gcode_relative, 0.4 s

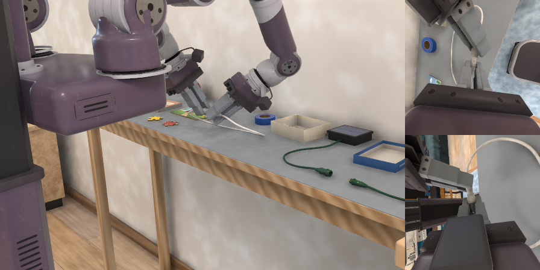R 424 -25 73, -48 64 -60, 77 -2 -64, 17. L 426 22 86, 37 -29 -88, -92 2 -39, 12. Base. Camera -501 -925 413, 67 68 -29, 70 -71 -6

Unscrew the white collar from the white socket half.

T1 G91 G1 X2.5 Y1.2 Z-0.6 A-0.5 B-26.1 C-0.1 S0.0
T2 G91 G1 X0.9 Y-1.3 Z1.2 A0.3 B9.8 C0.0 S0.0
